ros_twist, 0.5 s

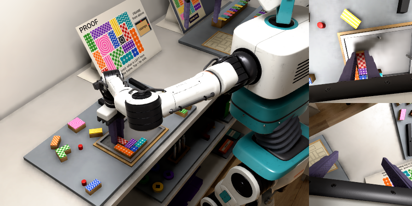R 498 -82 263, 1 1 -100, 26 97 1, 128. L 318 477 51, 0 0 -100, 29 -96 0, 23. Base. Camera -518 945 992, 61 -47 -63, -61 -79 0

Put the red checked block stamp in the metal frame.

right_twist: {linear: {x: 0.000, y: 0.000, z: 0.000}, angular: {x: 0.00, y: 0.00, z: 0.00}}
right_gripper: {position: 0.128}
left_twist: {linear: {x: -0.001, y: 0.001, z: -0.004}, angular: {x: -0.01, y: 0.01, z: 0.00}}
left_gripper: {position: 0.038}
cmd_vel: {linear: {x: 0.000, y: 0.000}, angular: {z: 0.000}}
